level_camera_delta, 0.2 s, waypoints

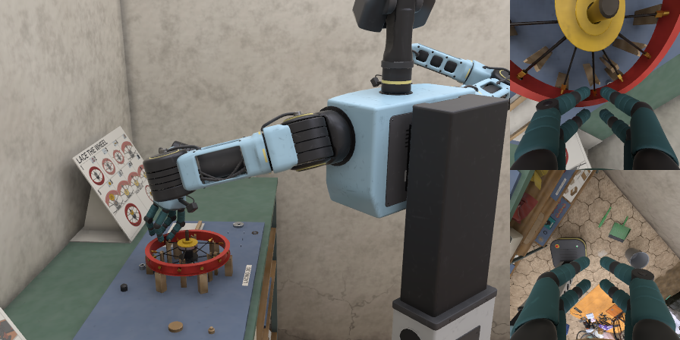R 402 350 1557, 0 100 0, 80 0 59, 13, tips 19 -14 131, 19 15 131, -19 15 131, -19 -14 131. L -261 583 1317, -32 95 -4, -62 -24 -75, 13, tips 19 15 131, 19 -14 131, -19 -14 131, -19 14 131. Base. Camera 683, -1 30 95, 100 2 0

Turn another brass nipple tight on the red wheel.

R500500501t500501500i500500500m500499500 L501509504473510517498t500499500i500503499m500502499r500497499 B500500500
